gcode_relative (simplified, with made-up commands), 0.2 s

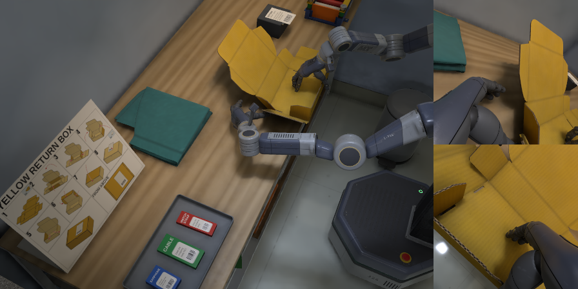R 510 -23 832, -25 -6 -97, 94 21 -26, 96, tips 15 -10 122, 21 104 125, 4 107 125, -13 106 122, -28 105 102. L 660 195 859, -20 -89 -40, -98 16 12, 96, tips 15 12 123, 21 -106 124, 4 -106 125, -12 -107 121, -28 -104 102. Base. Camera 312 1185 2008, 27 -54 -79, -90 -44 -1

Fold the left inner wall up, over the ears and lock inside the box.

T2 G91 G1 X2.6 Y-31.7 Z0.7 A-1.1 B0.0 C-1.8 S96.0
